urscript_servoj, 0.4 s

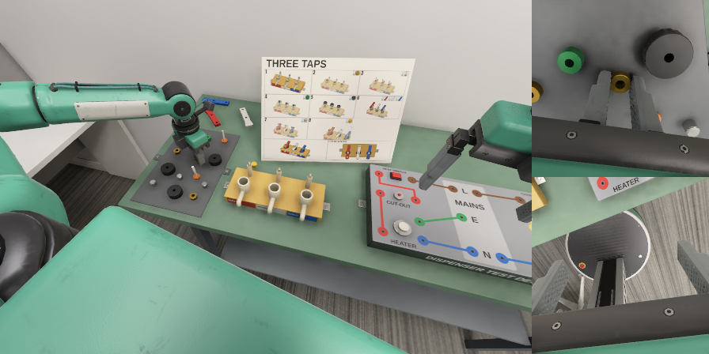R joints 114 45 -84 127 -63 97 -95, 395 -154 288, 0 0 -100, 0 -100 0, 110. L joints 96 78 -111 115 85 -75 18, 468 434 18, -1 -1 -100, -33 -94 1, 20. Torso joints 614. Base. Head 25 52. Camera 122 33 543, 55 26 -79, 43 -90 0
servoj([1.9841, 0.7834, -1.4680, 2.2199, -1.0967, 1.6988, -1.6584]) # right
rq_move(0) # right
servoj([1.6718, 1.3635, -1.9409, 2.0118, 1.4784, -1.3153, 0.3170]) # left
rq_move(208) # left
set_torso([0.614])
set_base([0.000, 0.000, 0.0000])
set_head([0.4407, 0.9080])

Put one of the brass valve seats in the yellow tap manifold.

servoj([1.9810, 0.7845, -1.4701, 2.2231, -1.1008, 1.6959, -1.6576]) # right
servoj([1.7120, 1.3640, -1.9628, 2.0315, 1.4822, -1.3256, 0.3430]) # left
rq_move(215) # left
set_torso([0.616])
set_base([0.000, 0.000, -0.0003])
